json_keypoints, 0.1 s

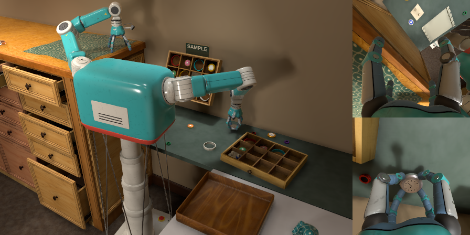R 490 -397 38, -1 0 -100, 60 80 0, 40, tips 0 -26 123, 27 0 123, 0 28 123, -27 0 123. L 386 289 461, 0 0 -100, 0 -100 0, 126, tips 0 73 123, 73 0 123, 0 -73 123, -73 0 123. Base. Camera -1083 -797 1021, 78 38 -50, 43 -90 -2
{"right": {"points": [491.1, -397.0, 157.8, 471.6, -420.7, 37.9, 507.8, -372.3, 37.7], "thumb": [0.0, -25.7, 123.1], "index": [26.6, 0.0, 123.0], "middle": [0.0, 28.2, 122.9], "ring": [-27.5, 0.0, 122.6]}, "left": {"points": [386.6, 289.4, 580.8, 386.4, 216.3, 460.9, 386.3, 362.4, 460.8], "thumb": [0.0, 72.7, 123.1], "index": [72.8, 0.0, 123.1], "middle": [0.0, -72.8, 123.1], "ring": [-72.8, 0.0, 123.1]}, "base": [0.0, 0.0, 0.000]}

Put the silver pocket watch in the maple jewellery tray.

{"right": {"points": [472.0, -408.7, 188.6, 458.6, -427.5, 68.7, 482.6, -388.9, 68.5], "thumb": [0.0, -15.4, 119.1], "index": [14.2, 0.0, 118.6], "middle": [0.0, 14.3, 118.3], "ring": [-14.2, 0.0, 118.1]}, "left": {"points": [385.9, 289.3, 581.0, 385.9, 216.1, 461.1, 385.8, 362.2, 460.9]}}
